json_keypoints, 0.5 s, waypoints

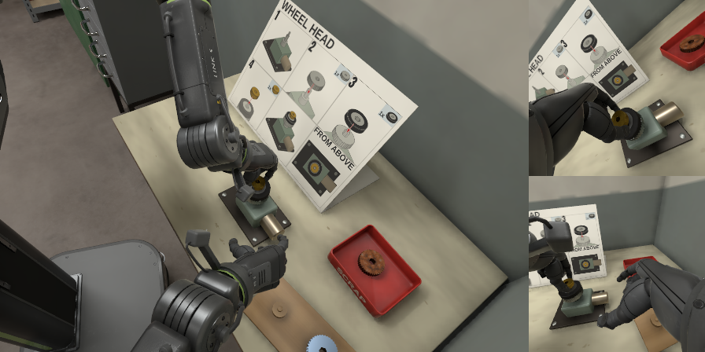R 465 -170 943, 9 70 -71, 99 -13 0, 45, tips 12 -1 105, 13 79 105, 5 36 62, -9 34 55, -18 33 50. L 500 -41 916, 0 0 -100, -90 -43 0, 14, tips 13 -21 104, 13 -58 105, 5 -37 60, -8 -34 53, -18 -33 48. Base. Camera 374 -377 1458, 21 53 -82, 96 -25 9
{"right": {"points": [454.1, -254.6, 1027.7, 432.5, -166.1, 943.0, 497.4, -174.3, 943.1], "thumb": [12.1, -0.6, 104.6], "index": [12.5, 78.6, 105.5], "middle": [5.3, 36.1, 61.9], "ring": [-8.6, 34.0, 55.3], "little": [-18.2, 32.8, 50.1]}, "left": {"points": [499.6, -40.4, 1035.5, 484.5, -48.0, 915.6, 514.9, -33.6, 915.5], "thumb": [13.2, -20.8, 104.1], "index": [13.4, -57.7, 105.1], "middle": [5.2, -36.5, 59.8], "ring": [-8.2, -34.2, 53.1], "little": [-17.7, -32.8, 48.3]}, "base": [0.0, 0.0, 0.000]}

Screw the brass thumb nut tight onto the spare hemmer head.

{"right": {"points": [453.6, -253.8, 1028.2, 432.1, -165.4, 943.5, 497.0, -173.7, 943.6], "index": [12.1, 78.7, 105.4], "middle": [5.4, 36.1, 62.0], "ring": [-8.6, 33.8, 54.5], "little": [-18.0, 32.8, 50.3]}, "left": {"points": [498.1, -40.6, 1035.8, 490.6, -33.9, 915.8, 505.7, -47.2, 915.8], "thumb": [13.6, -37.4, 99.6], "index": [15.3, -40.8, 99.8], "middle": [5.2, -36.5, 56.5], "ring": [-8.2, -34.2, 50.6], "little": [-17.4, -32.8, 45.3]}, "base": [0.0, -0.1, 0.000]}
